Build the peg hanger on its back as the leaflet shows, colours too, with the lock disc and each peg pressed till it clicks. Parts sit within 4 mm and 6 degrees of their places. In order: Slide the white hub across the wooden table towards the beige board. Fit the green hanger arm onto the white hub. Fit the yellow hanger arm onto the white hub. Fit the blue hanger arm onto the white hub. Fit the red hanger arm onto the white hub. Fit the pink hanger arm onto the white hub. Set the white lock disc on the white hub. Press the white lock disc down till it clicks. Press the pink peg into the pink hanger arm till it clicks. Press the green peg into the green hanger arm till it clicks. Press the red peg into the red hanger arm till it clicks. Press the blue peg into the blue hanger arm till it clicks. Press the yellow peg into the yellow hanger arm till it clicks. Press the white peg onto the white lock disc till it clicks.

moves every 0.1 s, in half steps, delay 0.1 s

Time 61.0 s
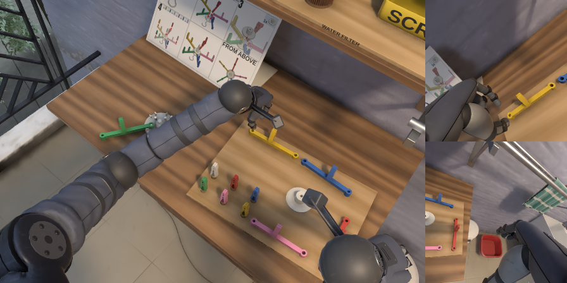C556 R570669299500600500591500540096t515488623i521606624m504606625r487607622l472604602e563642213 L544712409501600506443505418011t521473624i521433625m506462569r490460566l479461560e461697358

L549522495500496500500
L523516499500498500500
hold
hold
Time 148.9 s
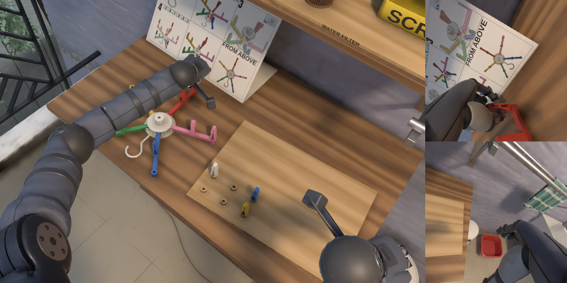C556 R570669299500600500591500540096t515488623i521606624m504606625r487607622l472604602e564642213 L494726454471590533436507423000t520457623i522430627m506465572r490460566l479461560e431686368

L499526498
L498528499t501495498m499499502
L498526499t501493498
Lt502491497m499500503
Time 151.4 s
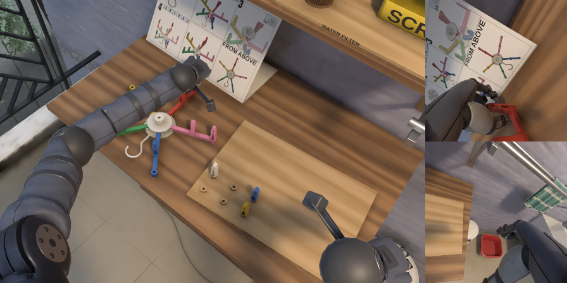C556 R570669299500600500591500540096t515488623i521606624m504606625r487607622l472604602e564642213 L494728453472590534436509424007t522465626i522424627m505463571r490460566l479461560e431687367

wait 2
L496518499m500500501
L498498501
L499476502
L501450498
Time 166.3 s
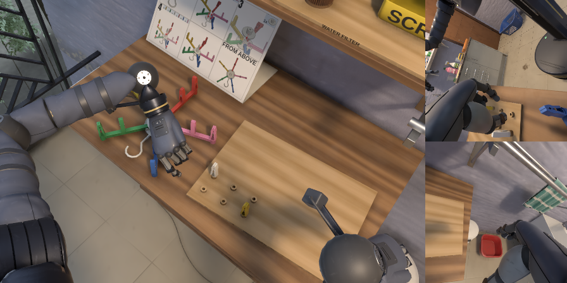C556 R570669299500600500591500540096t515488623i521606624m504606625r487607622l472604602e564642213 L492711373542591501478509597006t521463625i521420626m506463571r490460566l479461560e401675363

L574498456501448498500i500501500
L575502458501448498500
L573502459501450498500
L562502464501460498500
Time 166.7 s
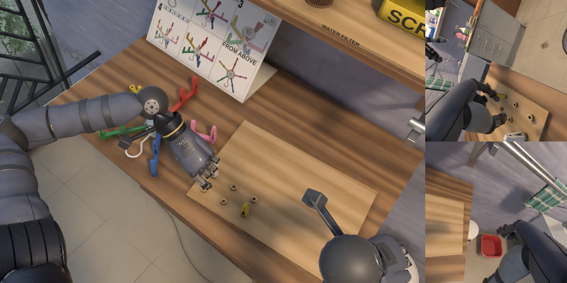C556 R570669299500600500591500540096t515488623i521606624m504606625r487607622l472604602e564642213 L508711365539590518444508583005t521462625i521421626m506463571r490460566l479461560e401672364

L552502471501470498500
L547504475502472499500
L541506477502474499500e532456524
L538506480501478498500e532514509
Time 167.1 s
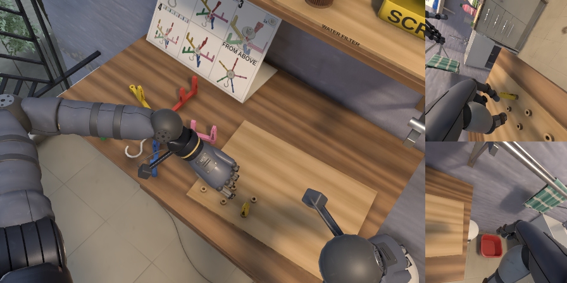C556 R570669299500600500591500540096t515488623i521606624m504606625r487607622l472604602e563642213 L517712360534590526429507570005t521462625i521421626m506463571r490460566l479461560e405663369

L540508479501482498500e532570496
L540510479502484499500e537586491
L536512481500484500500
L529522485500490500500
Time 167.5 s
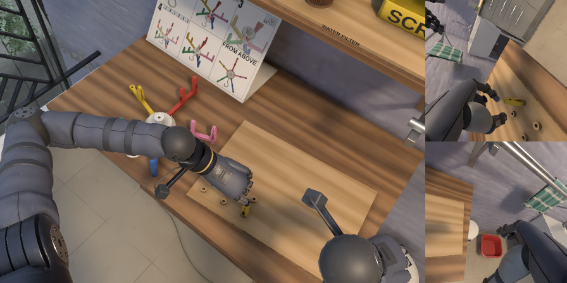C556 R570669300500600500591500540096t515488623i521606624m504606625r487607622l472604602e563642213 L525713356531590531421507560005t521462625i521421626m506463571r490460566l479461560e413673369

L517530488
L506522494
hold
L500500500
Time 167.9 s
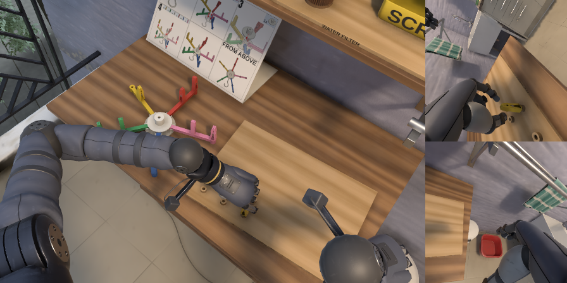C556 R570669299500600500591500540096t515488623i521606624m504606625r487607622l472604602e564642213 L528718354530590532419507558005t521462625i521421626m506463571r490460566l479461560e417682367

hold
L500504500
L500518500
L500532500
L500534500
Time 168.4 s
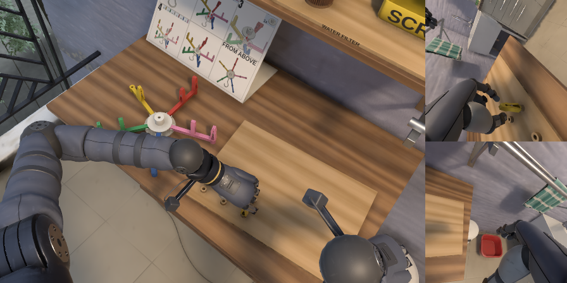C556 R570669299500600500591500540096t515488623i521606624m504606625r487607622l472604602e564642213 L528720354530590532419507558005t521462625i521421626m506463571r490460566l479461560e417683367

L500530500
L500520500
L500512500
hold
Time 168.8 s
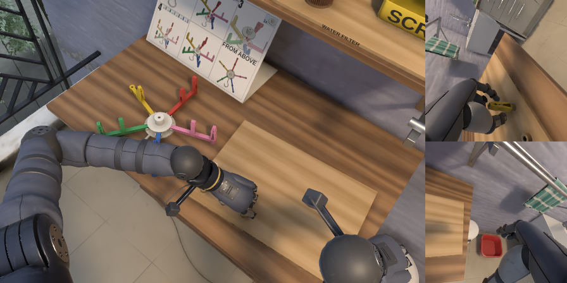C556 R570669299500600500591500540096t515488623i521606624m504606625r487607622l472604602e564642213 L528726354530590532419507558005t521462625i521421626m506463571r490460566l479461560e417685365

hold
Lt497498500i500501500m500501501
Lt500493498i501503501
Li502503501m500501501
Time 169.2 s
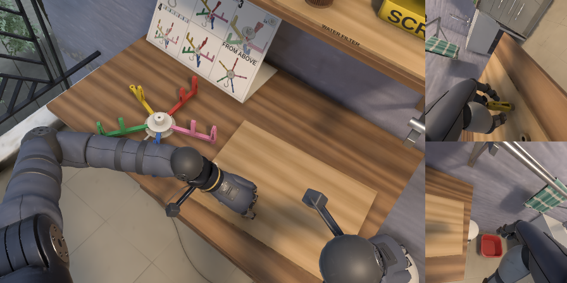C556 R570669299500600500591500540096t515488623i521606624m504606625r487607622l472604602e564642213 L528726354530590532419507558004t519461625i521422626m506464571r490460566l479461560e417685365

Li502503501
Li501503500
Li500504500
Li499504500
hold
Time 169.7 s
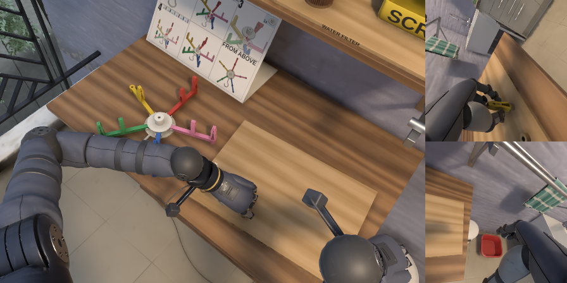C556 R570669299500600500591500540096t515488623i521606624m504606625r487607622l472604602e564642213 L528726354530590532419507558000t520456623i523426627m506464572r490460566l479461560e417685365

Lt501499500i500503500
Lt501498499i500503500
Lt501496498
Lt501495498
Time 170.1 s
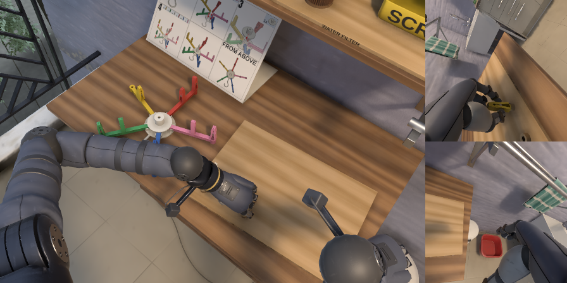C556 R570669299500600500591500540096t515488623i521606624m504606625r487607622l472604602e564642213 L528726354530590532419507558000t521456623i523428627m506464572r490460566l479461560e417685365

Lt501495498
L500496500t501495498
L498478501
L494454506
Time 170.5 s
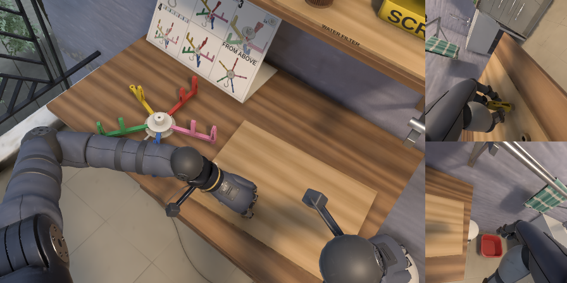C556 R570669299500600500591500540096t515488623i521606624m504606625r487607622l472604602e564642213 L528726354530590532419507558000t521454622i523427627m506464572r490460566l479461560e417684366

L472442532
L452442556
L454454554e453380519
L468468539e471410509
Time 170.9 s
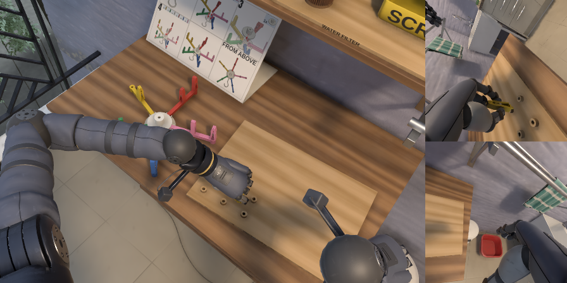C556 R570669299500600500591500541096t515488623i521606624m504606625r487607622l472604602e564642213 L521714362530590532419507558000t522454622i523427627m506464572r490460566l479461560e409664370

L478476530e476466497
L478478530e473520485
L473478534
L460478548
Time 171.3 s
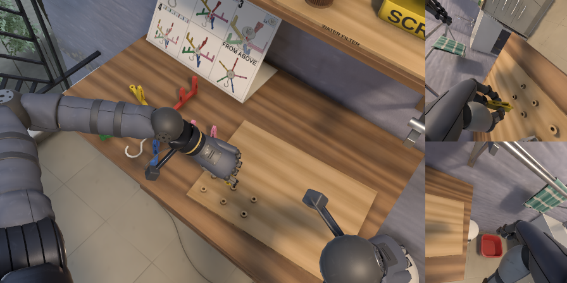C556 R571669299500600500591500540096t515488623i521606624m504606625r487607622l472604602e564642213 L516709369530590532419507558000t522454622i523427627m506464572r490460566l479461560e404665368

L441478573
L424484592
L418494601
L427500589500488500500e477530472
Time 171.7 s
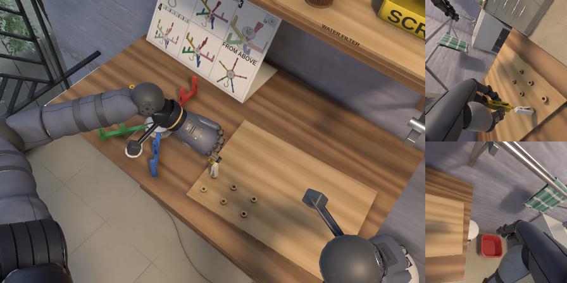C556 R570669299500600500591500540096t515488623i521606624m504606625r487607622l472604602e564642213 L503705385531590532419507558000t522454622i523427627m506464572r490460566l479461560e397678360

L443502572500468500500e475518474
L454502556501452502500
L464500547502446501500
L469498543502444501500
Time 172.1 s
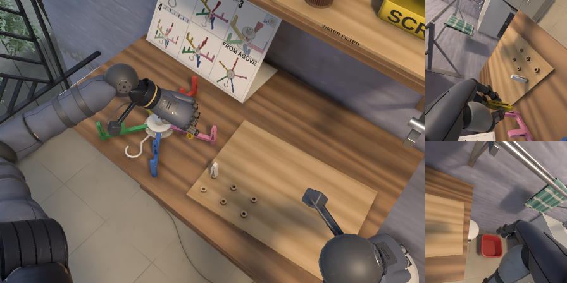C556 R570669300500600500591500540096t515488623i521606624m504606625r487607622l472604602e564642213 L491705399524590537409508541000t522454622i523427627m506464572r490460566l479461560e393681355

L471498540500444500500
L472500538500444500500
L474500537500444500500
L474500537500444500500
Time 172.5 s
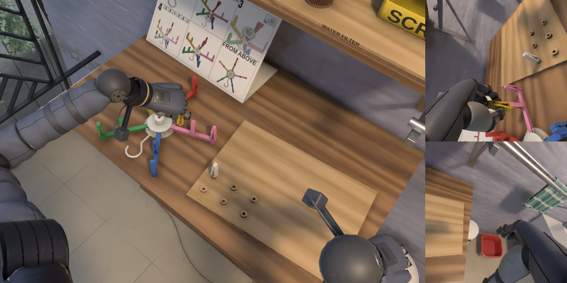C556 R570669299500600500591500540096t515488623i521606624m504606625r487607622l472604602e564642213 L483705409505590544400508496000t522454622i523427627m506464572r490460566l479461560e390684352

L475500535502444499500
L475500535502444499500
L475500535500444500500
L475500535500444500500
